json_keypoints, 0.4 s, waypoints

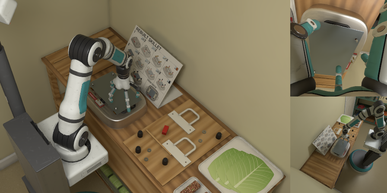R 472 192 159, 0 1 -100, -74 67 1, 127, tips 0 -72 147, 112 -36 130, 42 57 147, -42 58 147, -112 -37 130. Base. Camera -269 -794 1556, 44 49 -75, 77 -64 4
{"arm": {"points": [471.6, 190.7, 278.9, 526.2, 142.7, 158.4, 416.8, 240.8, 159.4], "thumb": [0.0, -71.6, 146.7], "index": [111.6, -36.1, 130.4], "middle": [42.1, 57.3, 146.7], "ring": [-42.2, 58.0, 147.0], "little": [-112.4, -36.6, 129.6]}, "base": [0.0, 0.0, 0.000]}

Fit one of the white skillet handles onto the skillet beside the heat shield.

{"arm": {"points": [521.1, 132.4, 258.9, 533.9, 74.5, 138.8, 509.6, 190.7, 138.9], "thumb": [0.0, -61.6, 146.7], "index": [113.4, -36.4, 128.5], "middle": [30.9, 42.8, 146.7], "ring": [-31.7, 43.7, 147.0], "little": [-113.2, -36.8, 129.1]}, "base": [0.0, -0.1, 0.000]}
